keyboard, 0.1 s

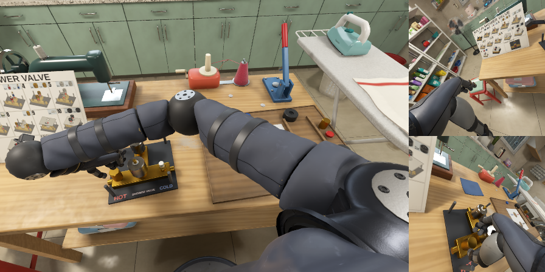R -281 498 292, 0 100 0, 53 0 85, 38, tips 15 20 124, 24 73 125, 7 74 125, -10 40 66, -21 40 59. L -524 280 -102, 0 100 0, 65 0 -76, 96, tips 15 12 123, 21 -106 124, 4 -106 125, -13 -107 122, -28 -104 102. Base. Head -30 50. Camera 593, 0 77 64, 100 0 0

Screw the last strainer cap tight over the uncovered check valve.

R> d3 r7 q2 z2
